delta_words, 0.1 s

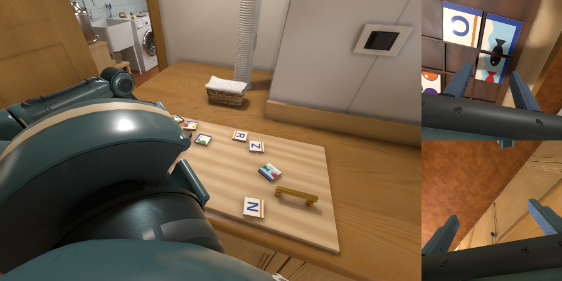R 371 145 -200, 0 100 0, -50 0 86, 110. L -230 401 442, 0 100 0, -36 0 -93, 59. Base. Head 60 41. Camera 1368, 0 66 75, 100 0 0

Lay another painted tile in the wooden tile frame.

R right 0 L right 22 up 4 near 5 cw 2 B500500500 E499500
